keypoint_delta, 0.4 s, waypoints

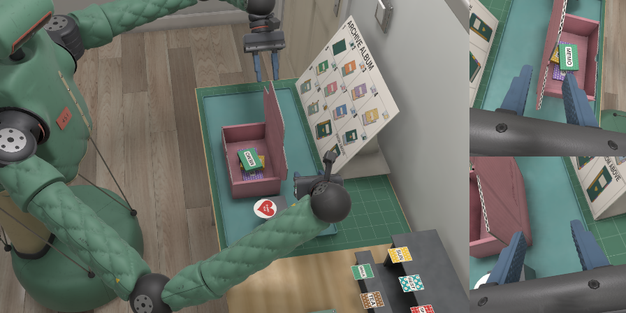R 193 1061 825, -9 58 81, 99 1 11, 52. L 94 983 1113, 11 71 -70, -99 1 -15, 36. Base. Camera 1217, 0 77 64, 100 0 0

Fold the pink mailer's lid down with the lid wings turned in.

R503508510492498497491497504 L500500500 B500500500
